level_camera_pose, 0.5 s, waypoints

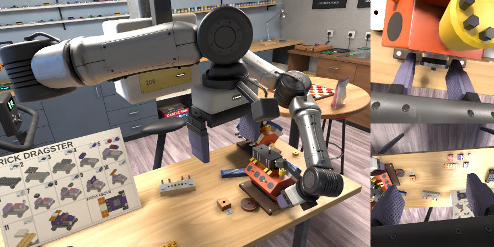R 51 213 365, 0 100 0, -86 0 -52, 94. L 287 593 617, -24 81 53, 91 0 41, 47. Base. Camera 645, -4 43 90, 100 8 0
R513553341500600500414500448094 L572648404476581553591500541047 B500500500

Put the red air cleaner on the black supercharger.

L573643402
